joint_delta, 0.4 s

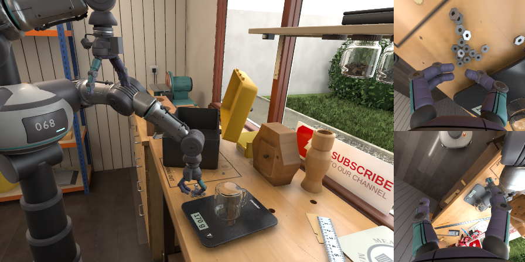R joints 143 -11 56 41 155 106 135, 325 23 357, 0 0 -100, 0 100 0, 83, tips 0 -50 96, 8 49 97, -8 49 97. L joints 103 -12 -28 58 39 -53 167, 438 197 13, 0 0 -100, 99 13 0, 13, tips 0 13 84, 8 -12 85, -8 -11 85. Torso joints 390. Camera 722 -346 462, -42 83 -37, 89 46 3

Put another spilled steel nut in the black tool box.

R500500500501500500500500 L476504497480504506520499t500500499i500501500m500500500
